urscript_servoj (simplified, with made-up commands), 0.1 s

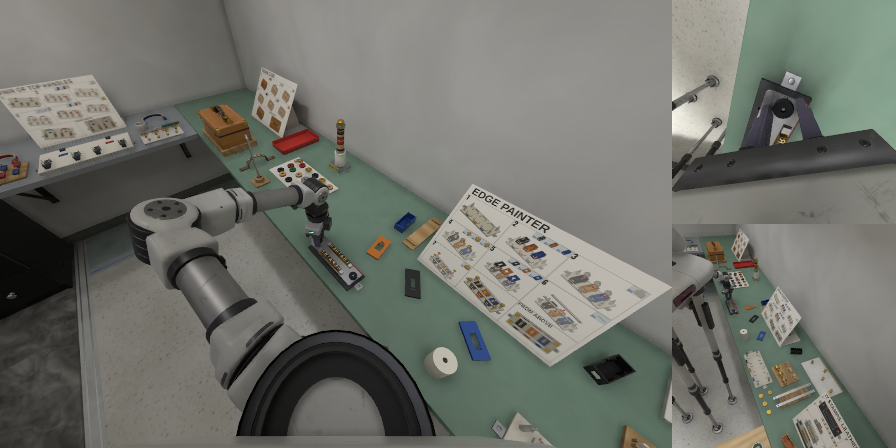R joints -54 96 112 101 87 67 60, 738 60 40, 0 0 -100, 97 -26 0, 33. Torso joints 674. Base. Head 0 49. Camera 248 0 683, 66 0 -75, 0 -100 0
servoj([-0.9408, 1.6840, 1.9567, 1.7583, 1.5248, 1.1685, 1.0493])
rq_move(178)
set_torso([0.674])
set_base([0.000, 0.000, 0.0000])
set_head([0.0003, 0.8516])

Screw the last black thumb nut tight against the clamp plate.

servoj([-0.9380, 1.6940, 1.9664, 1.7587, 1.5176, 1.1575, 0.5355])
set_head([-0.0012, 0.8513])
